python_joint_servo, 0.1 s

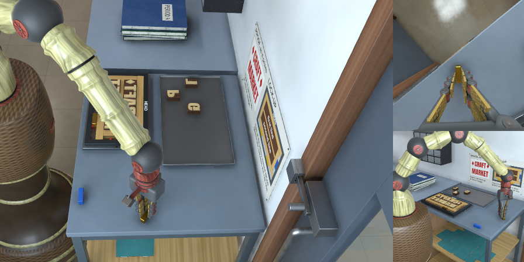R joints 38 34 27 74 0 45 -93, 560 -408 38, 0 0 -100, -82 57 0, 15. Torso joints 253. Base. Camera 573 -1047 1197, 10 63 -77, 99 -5 9
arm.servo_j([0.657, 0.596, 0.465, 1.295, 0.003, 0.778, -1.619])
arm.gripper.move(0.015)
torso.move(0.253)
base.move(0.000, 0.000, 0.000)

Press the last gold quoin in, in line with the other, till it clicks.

arm.servo_j([0.658, 0.576, 0.456, 1.302, 0.003, 0.801, -1.620])
arm.gripper.move(0.007)
